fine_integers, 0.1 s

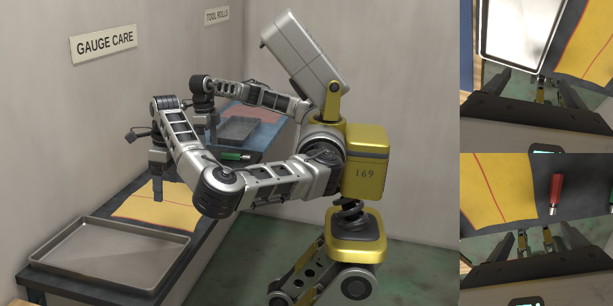R 407 -121 1018, -12 2 -99, -8 -100 -1, 94. L 428 237 1047, 4 0 -100, -2 -100 0, 97. Base. Camera 73 1161 1553, 19 -90 -39, -98 -21 1
40680,-12057,101810,-31201,1209,1933,9400,42772,23667,104652,-31396,264,-618,9700,0,0,0

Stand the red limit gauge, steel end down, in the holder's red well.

41786,-13920,99891,-30879,2007,3361,8602,41366,19409,102249,-31451,536,-1349,8800,-3,4,0
